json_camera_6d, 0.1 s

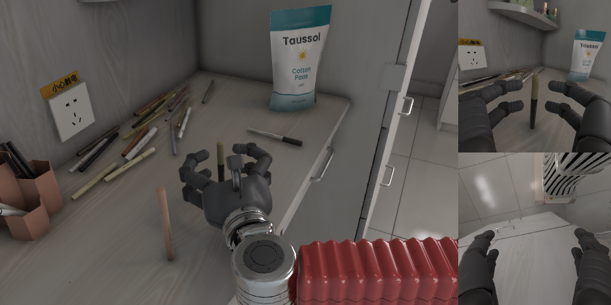R 549 -365 884, 2 83 56, -62 45 -64, 126, tips 18 -74 147, 18 74 147, -18 74 147, -18 -74 147. L -15 9 619, -23 -54 81, 97 -18 16, 36, tips 18 27 131, 18 -25 131, -18 -25 131, -18 25 131. Camera 1178, -2 -82 -57
{"right": {"position": [0.549, -0.365, 0.884], "rotation": [0.787, 0.336, -0.518, -0.617, 0.453, -0.643], "gripper": 0.126, "thumb": [0.018, -0.074, 0.147], "index": [0.018, 0.074, 0.147], "middle": [-0.018, 0.074, 0.147], "ring": [-0.018, -0.074, 0.147]}, "left": {"position": [-0.015, 0.009, 0.619], "rotation": [-0.058, -0.821, -0.569, 0.971, -0.178, 0.159], "gripper": 0.036, "thumb": [0.018, 0.027, 0.131], "index": [0.018, -0.025, 0.131], "middle": [-0.018, -0.025, 0.131], "ring": [-0.018, 0.025, 0.131]}}

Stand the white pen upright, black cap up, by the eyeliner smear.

{"right": {"position": [0.548, -0.365, 0.884], "rotation": [0.787, 0.337, -0.517, -0.617, 0.453, -0.643], "gripper": 0.126, "thumb": [0.018, -0.074, 0.147], "index": [0.018, 0.074, 0.147], "middle": [-0.018, 0.074, 0.147], "ring": [-0.018, -0.074, 0.147]}, "left": {"position": [-0.014, 0.010, 0.618], "rotation": [-0.059, -0.824, -0.563, 0.972, -0.176, 0.156], "gripper": 0.045, "thumb": [0.018, 0.030, 0.132], "index": [0.018, -0.030, 0.131], "middle": [-0.018, -0.030, 0.131], "ring": [-0.018, 0.030, 0.131]}}
